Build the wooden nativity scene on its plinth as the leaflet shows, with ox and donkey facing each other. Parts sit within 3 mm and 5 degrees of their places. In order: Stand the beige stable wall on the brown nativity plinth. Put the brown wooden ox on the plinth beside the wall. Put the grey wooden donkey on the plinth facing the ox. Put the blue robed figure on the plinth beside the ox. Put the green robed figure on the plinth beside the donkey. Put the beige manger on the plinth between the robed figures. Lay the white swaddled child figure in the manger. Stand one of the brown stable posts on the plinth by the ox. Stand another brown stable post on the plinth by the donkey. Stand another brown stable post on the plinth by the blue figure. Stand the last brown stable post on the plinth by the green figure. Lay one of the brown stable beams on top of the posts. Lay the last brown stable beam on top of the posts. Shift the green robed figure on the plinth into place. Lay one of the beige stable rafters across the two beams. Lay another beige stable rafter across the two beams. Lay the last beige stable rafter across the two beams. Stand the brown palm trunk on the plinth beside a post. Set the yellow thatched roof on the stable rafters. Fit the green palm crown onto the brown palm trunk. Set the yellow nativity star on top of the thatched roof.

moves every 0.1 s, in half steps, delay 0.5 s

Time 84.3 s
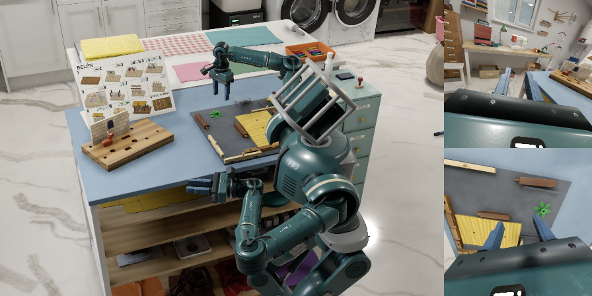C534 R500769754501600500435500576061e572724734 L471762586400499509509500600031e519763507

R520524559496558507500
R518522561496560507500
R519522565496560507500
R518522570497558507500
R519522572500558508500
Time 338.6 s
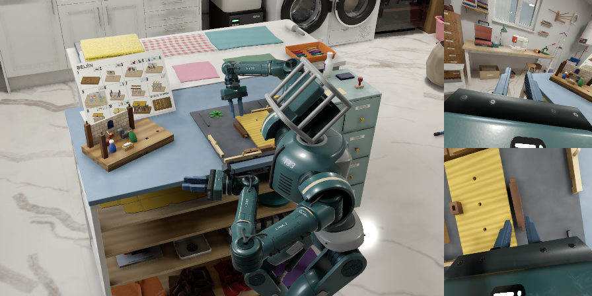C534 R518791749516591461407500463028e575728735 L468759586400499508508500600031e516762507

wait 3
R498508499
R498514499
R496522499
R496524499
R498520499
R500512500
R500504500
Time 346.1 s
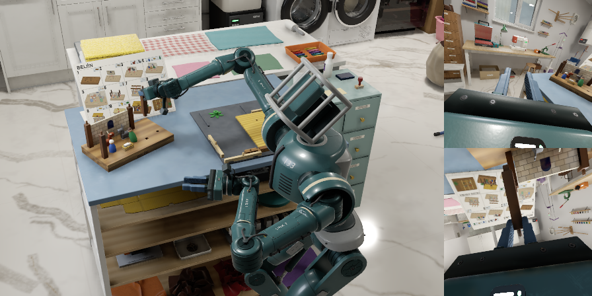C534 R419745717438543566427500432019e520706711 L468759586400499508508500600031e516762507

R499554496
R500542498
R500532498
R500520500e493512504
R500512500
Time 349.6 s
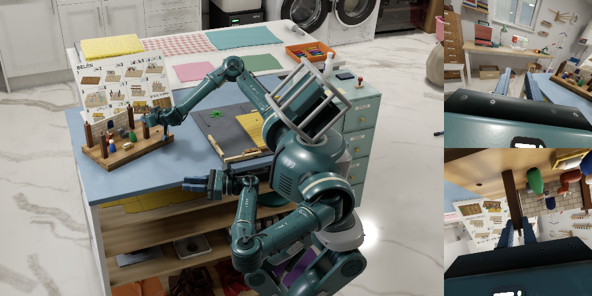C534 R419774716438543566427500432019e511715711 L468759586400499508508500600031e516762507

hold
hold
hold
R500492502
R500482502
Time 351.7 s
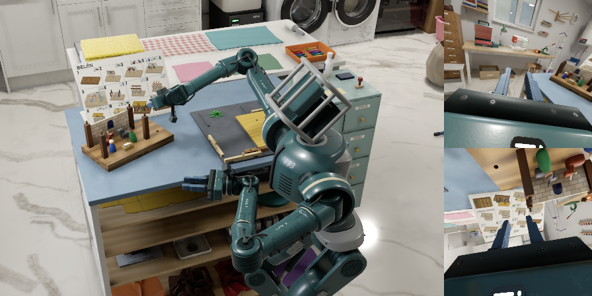C534 R432759719447557563423500436034e525710718 L468759586400499509509500600031e516762507

R593542501468514479500e562520520
R600542497464516480500e575486505
R607536494462516480500e583476497
R608532487462516480500e584476491
R607524481462516480500
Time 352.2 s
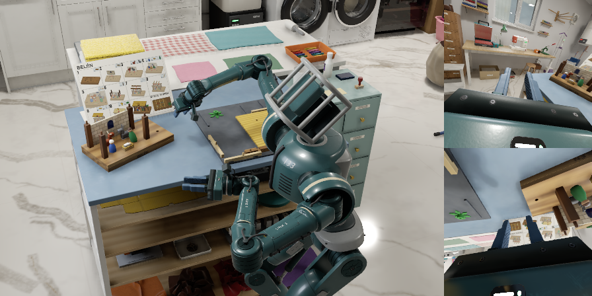C534 R458774722467581549416499445034e541724734 L468759586400499509509500600031e516762507

R601518476465516481500
R583512479472512486500
R558508484479508490500
R533504492488506494500
R514502497
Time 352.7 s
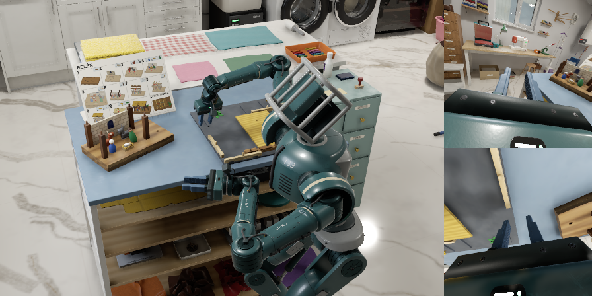C534 R485784721488597522410499457034e562724736 L468759586400499509509500600031e516762507

hold
hold
hold
hold
hold
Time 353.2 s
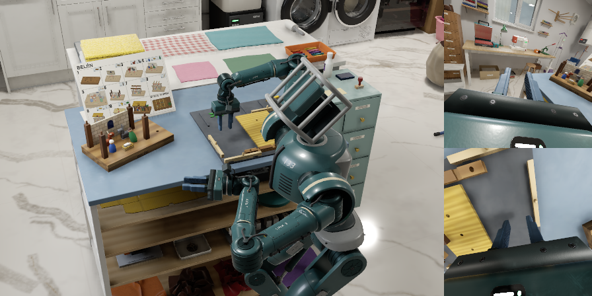C534 R504787716499600500406499466034e578721732 L468759586400499508508500600031e516762507

B494499500
B484497500
R502500501498500500500 B473495501
B463493501
B455492501
B448490502
B442489502
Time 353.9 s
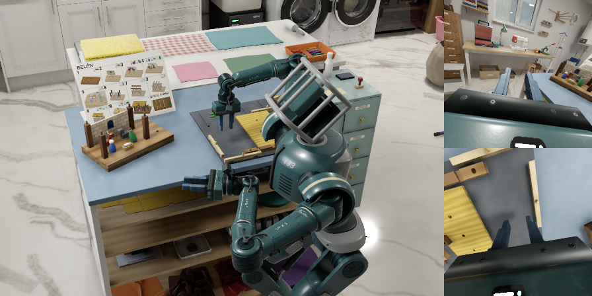C534 R505787716500600500406500466034e578721732 L468760587400500508508500600031e517762508

B437488502
B435488502
B435488502
B437489502
B440489502
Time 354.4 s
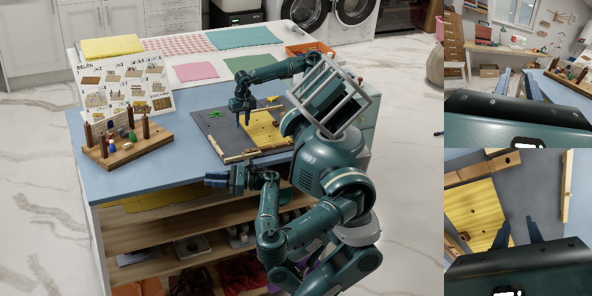C534 R525787723500600499406500465034e598721740 L488759594400500508508500600031e538762515

B445490501
B451491501
B459492501
B468494501
R498500500 B478496501
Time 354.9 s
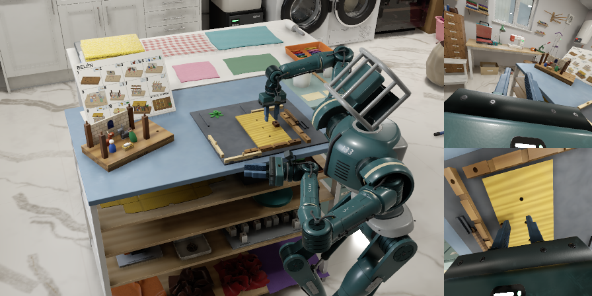C534 R561787737500600499406500465034e636721755 L526759607400499507507500600031e578762530

B489498500
hold
hold
hold
hold
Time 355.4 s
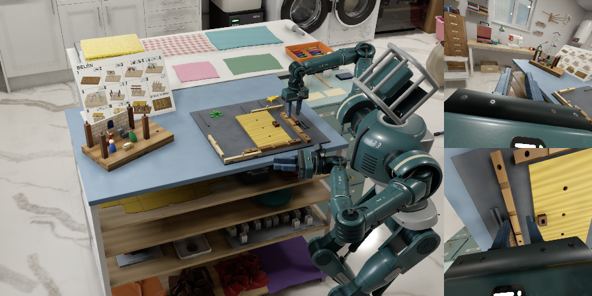C534 R582787745500600499407499464034e656721763 L548759616400499507507500600031e598762538

hold
hold
R500506500
R500512500
R500520500
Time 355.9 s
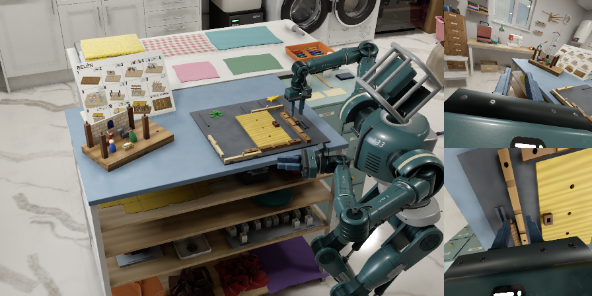C534 R583787746500600499407500464034e656721763 L549759616400499507507500600031e599762538

R500526500502502500500
R502524500
R502516500
hold
hold
R498500500
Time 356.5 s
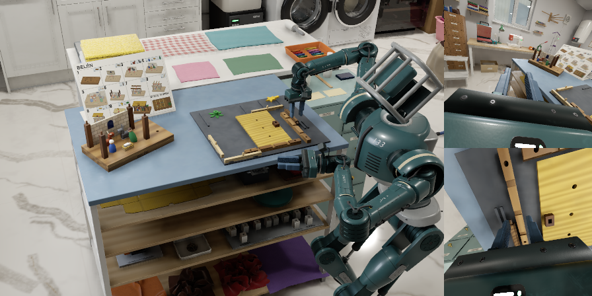C534 R584790746500600499406500465034e655721764 L549759616400499507507500600031e599762538

hold
hold
hold
hold
hold
hold
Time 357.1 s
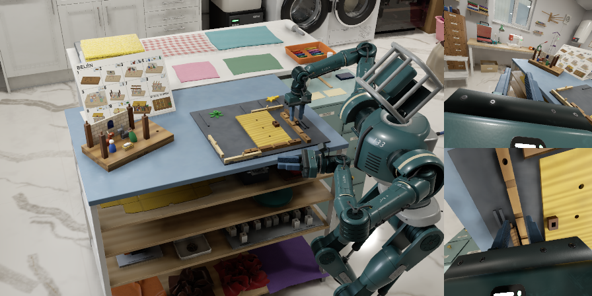C534 R584793746500600500406500465034e655722764 L549759616400499507507500600031e599762538

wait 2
R500508500
R500520500
R500532500
R500538500
R500536498
R500530498
R500520500
R500510500
R500504500
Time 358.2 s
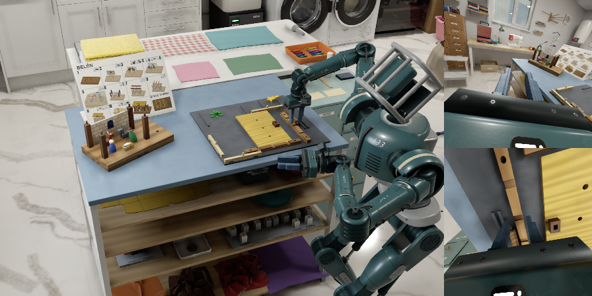C534 R584798746500600500406500465034e653722765 L549759616400499507507500600031e599762538

R500502500
hold
hold
R500500500500500500466
hold
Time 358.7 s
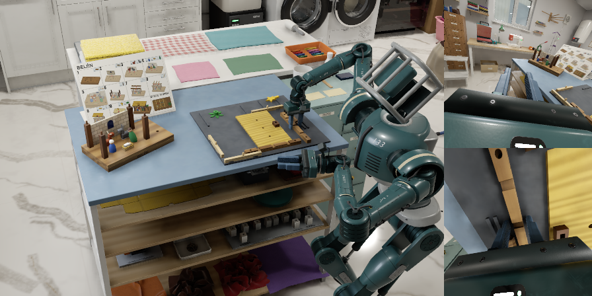C534 R584804746500600500406500465034e652723765 L549759616400499507507500600031e599762538

hold
hold
hold
hold
hold
hold
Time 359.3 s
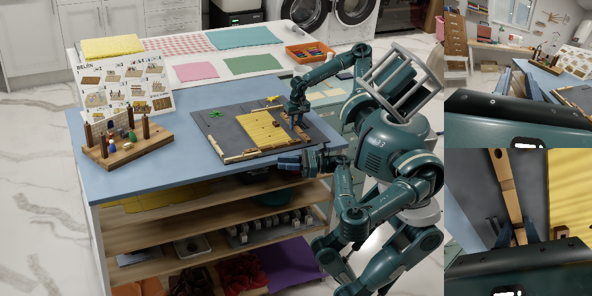C534 R584804746500600500406500465023e652723765 L549759616400499507507500600031e599762538

R500490500
R500480500
R500466500
R499456502500502500500
R492448508500508500500
R481446517500518500500
R466446529500532500500
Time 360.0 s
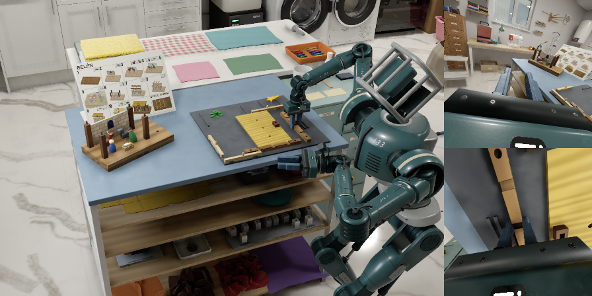C534 R584802746500600500406500465020e652723765 L549759616400499507507500600031e599762538

R452446540498544500500
R443446548498550500500
R440446551500554500500
R440446551502556500500
R440446551502556501500
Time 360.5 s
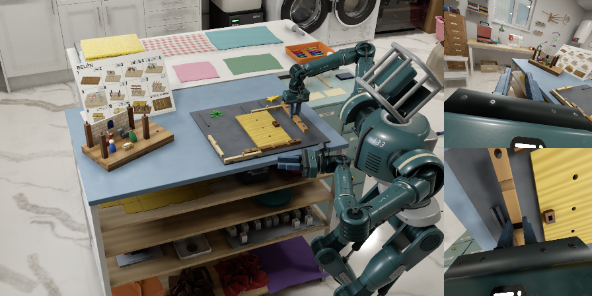C534 R579788750500600500402500479020e652721764 L549759616400499507507500600031e599762538

R438446553500554502500
R438448553500554502500
R441450548500552500500
R446452543502548500500
R459464534502536501500
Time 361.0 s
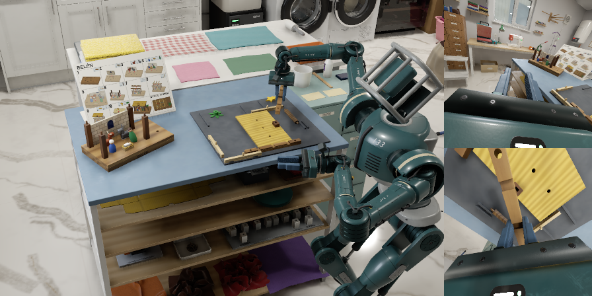C534 R563773763500600500405500530020e638721765 L549759616400499507507500600031e599762538

R472476523502524501500
R486486511500512502500
hold
hold
hold
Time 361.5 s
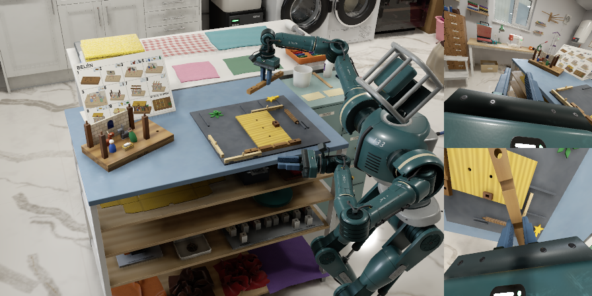C534 R548761776501600499428501569020e621716761 L549759616400500507507500600031e599762538

hold
hold
R500502502
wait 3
B501500500
B504501500
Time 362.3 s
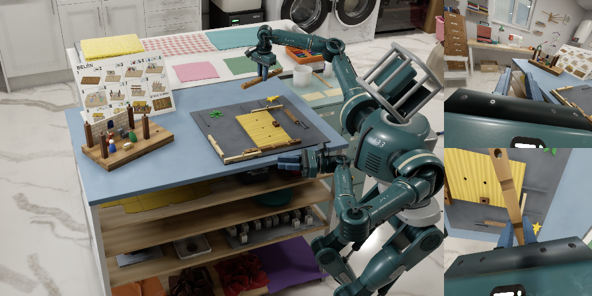C534 R547759777500600500431500573020e619715759 L549759616400499507507500600031e599762538

B509501500
B515502500
B521503500
B528505499
B534506499
B539506500
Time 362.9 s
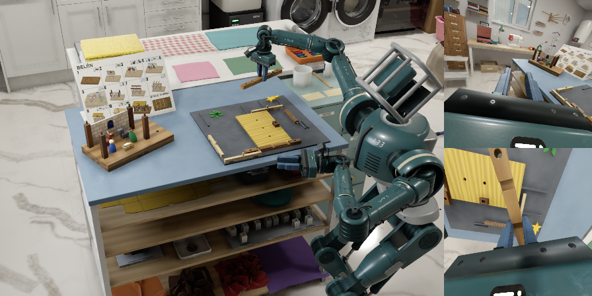C534 R545759777500600500431500573020e617715759 L547759615400499507507500600031e597762537

B544507500
R500500500 B549508499
B553508499
B557509500
B561510500
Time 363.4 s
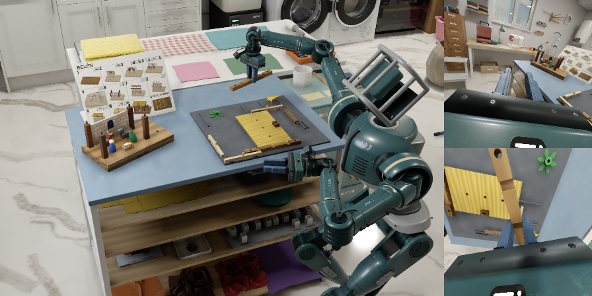C534 R530759771500600500431500573020e602715753 L532759610400499507507500600031e582762532

B564510499
B566510499
B568511499
B570511499
B571511499
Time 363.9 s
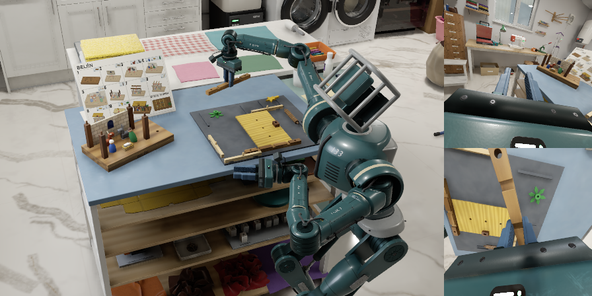C534 R505759762500600500432500573020e580715745 L507759601400499507507500600031e559762524

B571511499
B571511499
B570511499
B569511499
B567511499
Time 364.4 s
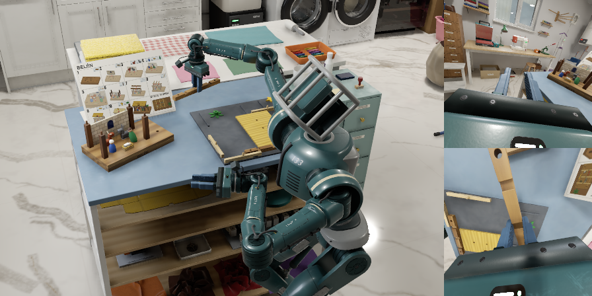C534 R466759748500600500432500573020e538715730 L467759587400500508508500600031e516762508

B565510500
B562509500
B558509499
B554509499
B550508499
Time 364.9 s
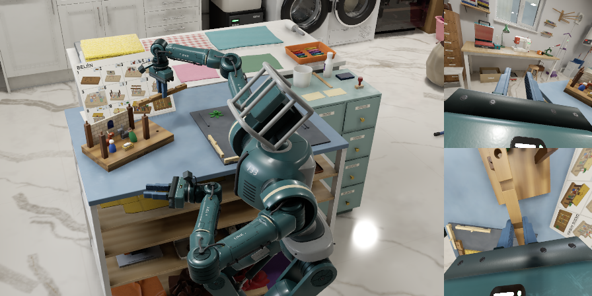C534 R430759736500600500432500573020e502715717 L430759574400500508508500600031e479762495

B545507500
B540506500
B535506500
B529505499
B523504499
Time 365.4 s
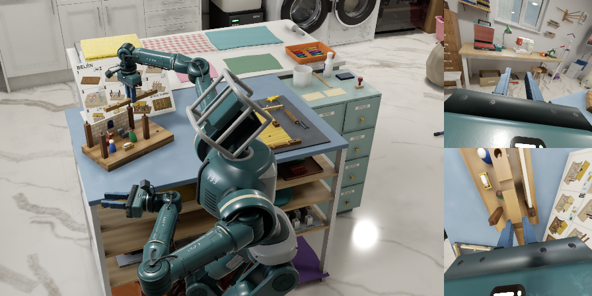C534 R403759726500600500432500574020e478715708 L403759564400500508508500600031e454762487

B517502500
B511501500
hold
hold
hold
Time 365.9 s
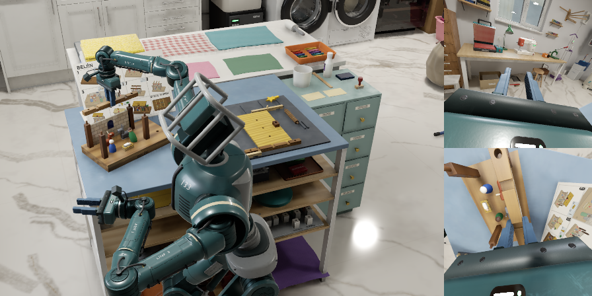C534 R383759719500600500432500574020e455715700 L383760558400500508508500600031e432762479

hold
hold
R503504497
R507508494500498500500
R506512492
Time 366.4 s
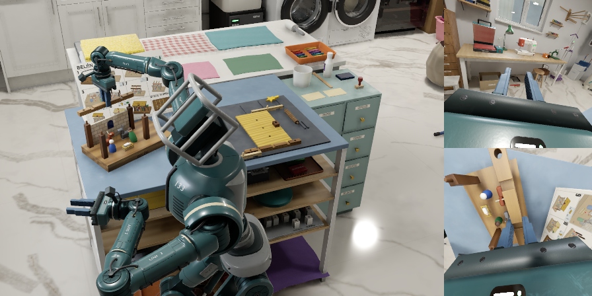C534 R381759719500600500432500574020e453715699 L381759557400499508508500600031e429762478

R506516492
R503516495
R501514498
R500512500
R500508500
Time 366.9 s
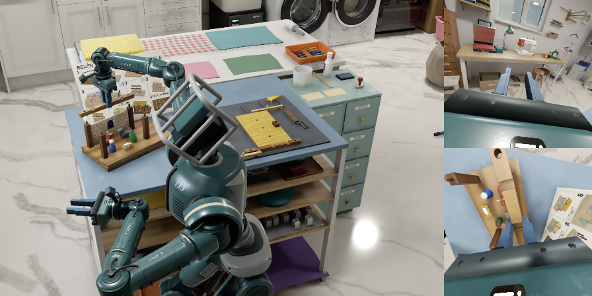C534 R382761717500600500432500573020e455716700 L380759557400499508508500600031e429762478

hold
hold
hold
hold
hold
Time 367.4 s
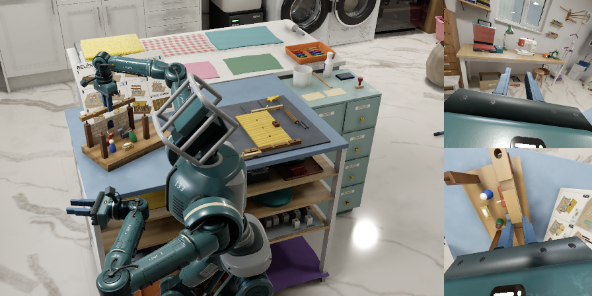C534 R382764717500600500432500573020e456718701 L380759557400499508508500600031e429762478

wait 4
R498500500
R498502500501498498500
R498504500
R498504500
R498506500
R500508500
R500510500
R500510500
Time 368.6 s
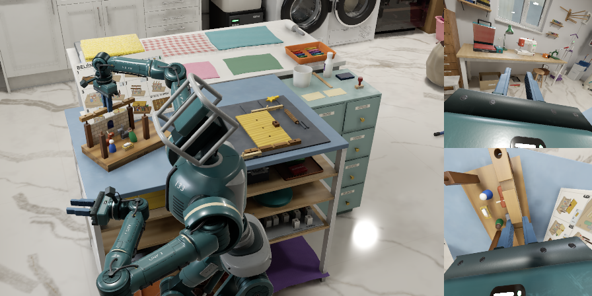C534 R382765717500600500431500573020e455718701 L380759557400499508508500600031e429762478

R500510500
R500508500
R500508500
R500508500
R500508500
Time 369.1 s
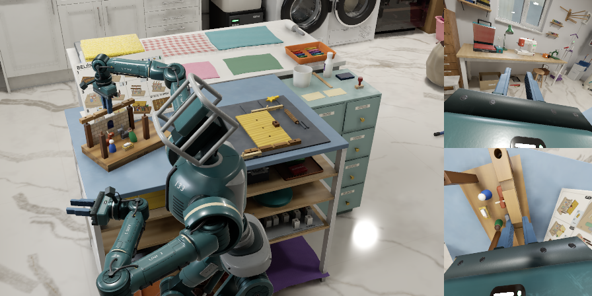C534 R382767717501600500431500573020e455718701 L380759557400499508508500600031e429762478

R500506500
hold
hold
hold
R500502500500500500510
